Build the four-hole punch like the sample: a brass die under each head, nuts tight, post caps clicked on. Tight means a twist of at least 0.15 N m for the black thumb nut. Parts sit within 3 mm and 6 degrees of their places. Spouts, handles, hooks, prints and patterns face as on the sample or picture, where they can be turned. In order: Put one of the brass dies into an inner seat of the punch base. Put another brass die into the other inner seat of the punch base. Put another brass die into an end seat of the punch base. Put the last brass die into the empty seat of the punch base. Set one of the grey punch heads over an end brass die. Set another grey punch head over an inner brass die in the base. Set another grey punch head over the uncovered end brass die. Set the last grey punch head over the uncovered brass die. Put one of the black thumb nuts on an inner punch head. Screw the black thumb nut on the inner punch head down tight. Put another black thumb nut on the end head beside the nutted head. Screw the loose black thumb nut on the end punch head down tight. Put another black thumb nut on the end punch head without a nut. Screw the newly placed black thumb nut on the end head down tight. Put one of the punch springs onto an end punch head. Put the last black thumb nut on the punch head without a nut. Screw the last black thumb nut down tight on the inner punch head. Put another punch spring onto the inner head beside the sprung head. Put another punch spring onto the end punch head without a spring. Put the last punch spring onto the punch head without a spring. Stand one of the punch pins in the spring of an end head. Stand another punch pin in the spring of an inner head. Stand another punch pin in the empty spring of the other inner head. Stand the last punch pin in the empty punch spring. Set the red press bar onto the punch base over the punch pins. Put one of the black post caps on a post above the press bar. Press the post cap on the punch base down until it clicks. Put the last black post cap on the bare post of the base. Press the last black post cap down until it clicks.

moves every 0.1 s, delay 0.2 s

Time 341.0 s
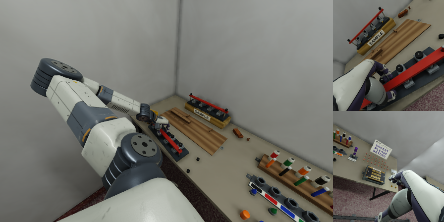C536 R614543140500600500592500539096t515488623i521606624m504606625r487607622l472604602e554558096 L495630372500600500419501442028t515475624i524432626m506432625r490459563l478460557e419528330 E567536

L540487514500506500500r500500502l501500501
L549492516500508500500e528505531
L550496512500510500500e525514530
L551498504500512500500l500501501e523521528
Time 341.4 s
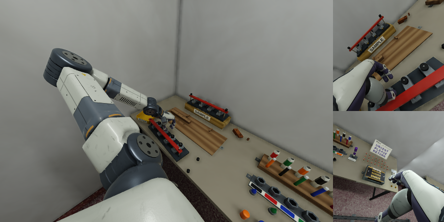C536 R614543140500600500592500539096t515488623i521606624m504606625r487607622l472604602e554559097 L509624377500600500414500448028t515475624i524432626m506432625r490459565l479460559e429525339 E567536

L548499494500514500500
L545501482500515500500
L538503472500515500500
L532505462500514499500
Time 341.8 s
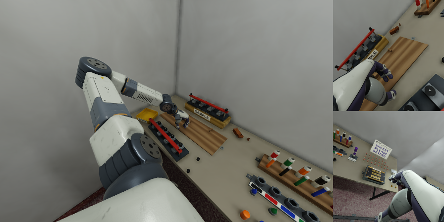C536 R614542140500600500592500539096t515488623i521606624m504606625r487607622l472604602e554558097 L529624375500600500406500466028t515475624i524432626m506432625r490459566l479461560e438534350 E567536

L526507457500513499500
L521508453500512500500
L518512452500511500500
L515516453500509500500
